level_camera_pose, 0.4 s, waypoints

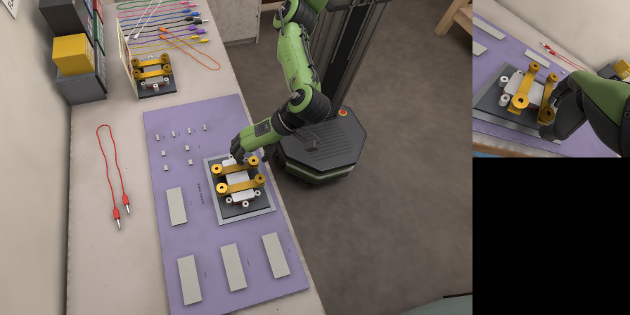R 47 654 382, -4 100 2, -100 -3 -9, 46, tips 15 16 124, 21 77 125, 4 76 125, -12 77 121. Base. Camera 728, 0 86 51, 100 -1 0
R512664345496600502400497491046t500500500i500500500m500500500r500500500 B500500500

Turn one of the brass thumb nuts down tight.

R518663337505600498401504490046
